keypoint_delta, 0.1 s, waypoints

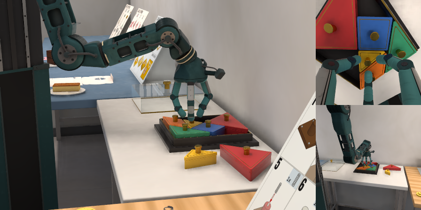R 86 368 1431, 1 100 -1, -90 0 -44, 36, tips 0 -26 152, 24 14 152, -22 13 152. Base. Camera 439, 0 23 97, 100 2 0

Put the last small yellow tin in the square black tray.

R501484454504500504496500500t500498500i501500500m498502500 B500500500
